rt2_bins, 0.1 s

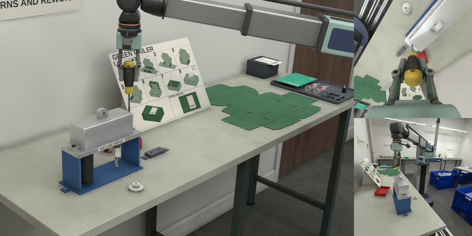R 620 -630 1078, 0 1 -100, 72 -70 0, 31. Camera 1678 520 1581, -69 -62 -38, -68 73 5

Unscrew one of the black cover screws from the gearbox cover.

0 128 128 128 128 128 84 182
